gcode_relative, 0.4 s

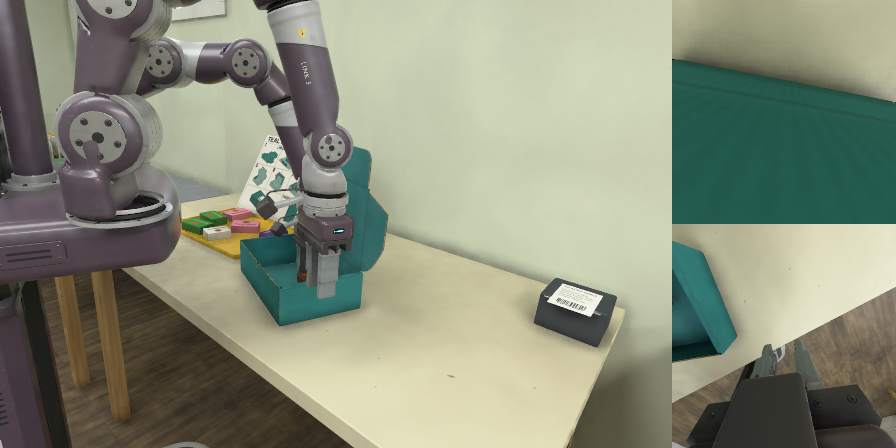R 330 -272 150, 0 0 -100, 0 -100 0, 30. L 434 -3 26, -1 0 -100, 0 -100 0, 59. Base. Camera 64 -799 451, 46 83 -32, 88 -46 5

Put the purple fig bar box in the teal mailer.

T2 G91 G1 X0.8 Y0.7 Z10.6 A0.0 B0.0 C0.0 S58.1
